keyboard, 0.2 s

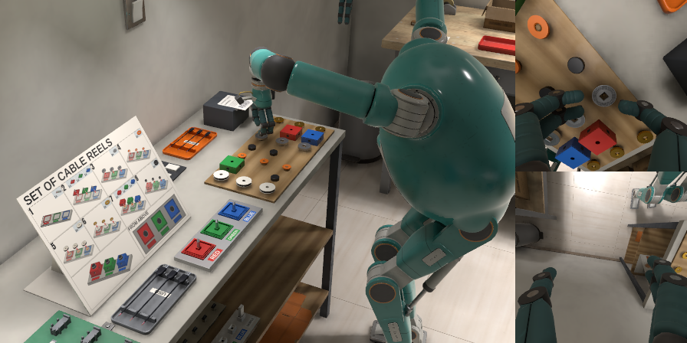R 309 784 2312, 0 100 0, -25 0 -97, 126, tips 0 -75 146, 12 74 147, -12 74 147. L 13 1013 1883, 0 100 0, -33 0 94, 43, tips 0 31 130, 12 -30 131, -12 -30 131. Base. Camera 1058, 0 53 85, 100 0 0

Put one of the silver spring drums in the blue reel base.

L> d1 f10 w5
